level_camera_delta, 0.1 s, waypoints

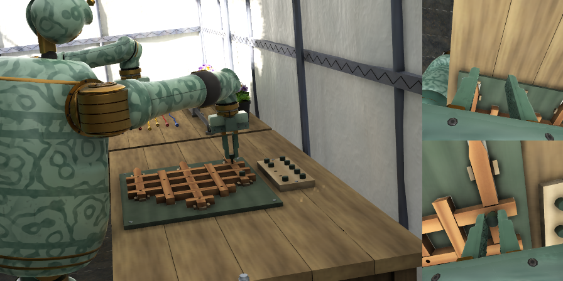R 13 468 1826, 0 100 0, 99 0 16, 15. L -275 358 1992, 0 100 0, 99 0 15, 37. Base. Camera 515, -2 23 97, 99 10 0

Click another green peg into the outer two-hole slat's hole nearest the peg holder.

R500506500501499500485 L500500499501500500500 B500501500
